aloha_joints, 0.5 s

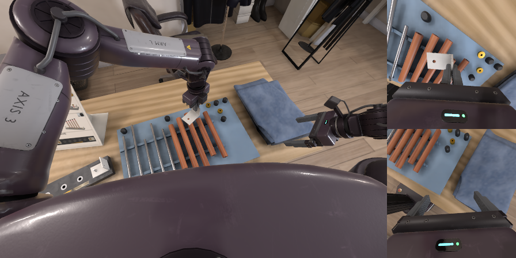R joints 67 124 -91 127 -44 18 51, 300 -414 193, 35 35 -87, 71 -71 0, 110. L joints 101 -9 -123 71 -59 21 -147, 493 -73 136, 0 0 -100, 64 -77 0, 4. Torso joints 719. Base. Head -8 64. Camera 118 -12 689, 44 -6 -90, -14 -99 0
[1.759, -0.160, -2.152, 1.237, -1.037, 0.367, -2.570, 0.03, 1.177, 2.165, -1.583, 2.224, -0.765, 0.309, 0.893, 1.00, 0.719, 0.000, 0.000, 0.000, -0.136, 1.109]

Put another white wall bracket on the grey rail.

[1.760, -0.170, -2.151, 1.231, -1.042, 0.369, -2.567, 0.00, 1.176, 2.168, -1.589, 2.216, -0.761, 0.317, 0.884, 1.00, 0.719, 0.021, 0.032, 0.161, -0.136, 1.109]
